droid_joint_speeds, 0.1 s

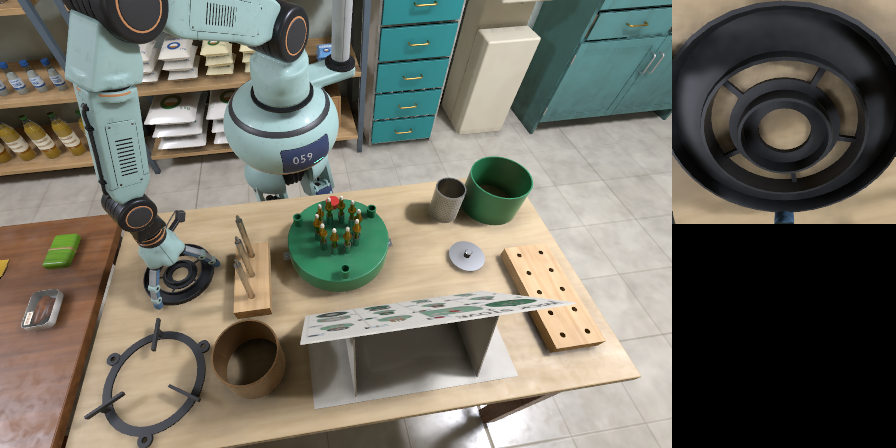R joints 62 55 105 12 19 -87, 207 -425 11, 0 0 -100, 97 25 0, 142, tips 0 -89 142, 78 45 142, -78 45 142. Torso joints 317. Base. Camera 778 -304 766, -52 30 -80, 51 86 -1

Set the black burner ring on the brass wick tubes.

[0.00, 0.00, 0.00, 0.00, 0.00, 0.00, 0.00, 0.000, 0.018, 0.006, -0.015, -0.005, 0.000, 0.020, -0.013, 0.003, 0.000, 0.000, 0.000, 0.00]
